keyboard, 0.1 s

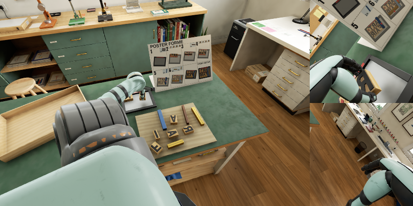R 462 414 -84, 0 100 0, 88 0 48, 81, tips 13 -10 103, 18 89 104, 3 90 105. L -91 607 630, 1 100 -1, 4 -1 -100, 46, tips 13 -9 104, 18 -67 105, 3 -68 105. Base. Head 61 46. Camera 1475, -2 73 68, 100 3 0

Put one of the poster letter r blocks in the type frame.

L> a15 f1 w14 q4 x15
